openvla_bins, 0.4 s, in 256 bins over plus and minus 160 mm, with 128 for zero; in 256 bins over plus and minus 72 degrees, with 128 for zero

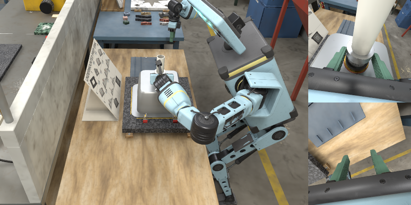R 118 -419 1917, -4 77 64, 25 -61 75, 50. L 32 -139 1522, -5 -27 96, 100 1 6, 60. Base. Camera 1076, 3 -77 -63

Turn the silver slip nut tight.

128 128 128 128 128 128 116 126 110 150 129 128 128 138 128 128 128
